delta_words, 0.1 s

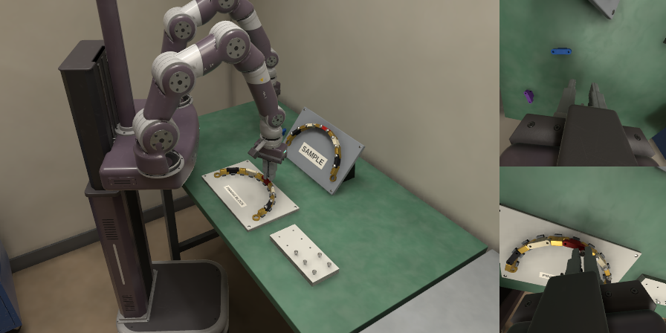R 69 842 1119, 0 100 0, 88 0 -47, 10. L 68 798 1459, 0 100 0, -77 0 -64, 26. Base. Camera 1753, 0 59 81, 100 -1 0

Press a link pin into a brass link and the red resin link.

R down 8 close 10 L right 0
